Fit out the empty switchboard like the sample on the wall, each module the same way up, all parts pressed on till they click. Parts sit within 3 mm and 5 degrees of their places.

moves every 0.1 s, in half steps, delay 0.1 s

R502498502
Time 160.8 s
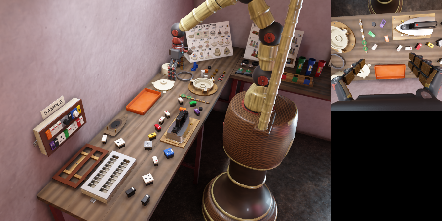C537 R517714619500600500456500410132e594583581

B500503500
B500510500
R504496497 B500519500
B500528500
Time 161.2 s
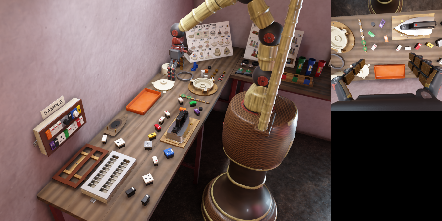C537 R516714617500600499456500410132e593583579

B499537501
R499498494 B499545501
B499552501
B499557501
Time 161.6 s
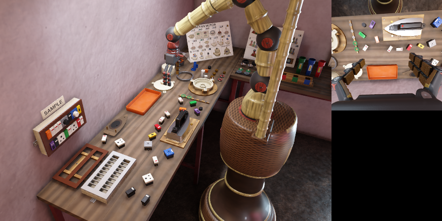C537 R508714601500600500456500410132e587583565

B499560501
B500562501
B500562501
B499560500
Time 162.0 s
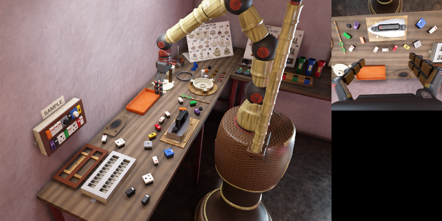C537 R497714577500600500456500410132e576583542

B499558500
B499554501
B499547501
B499540501
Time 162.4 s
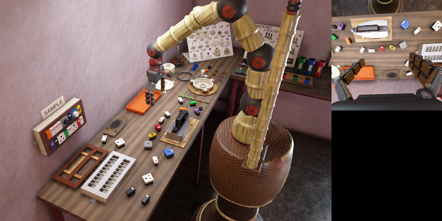C537 R486714555501600500456500410132e565583520

B500532500
B500523500
B500513500
hold
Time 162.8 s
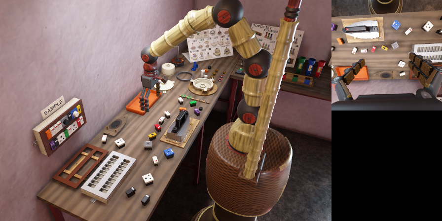C537 R481714543501600500456500410132e559583507

hold
hold
hold
hold
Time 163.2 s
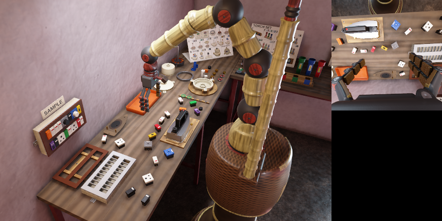C537 R481714544500600500456500410132e558583506

R488490480500500502500
R474482462501500504500
R454472436503500505500
R438466415504500507500
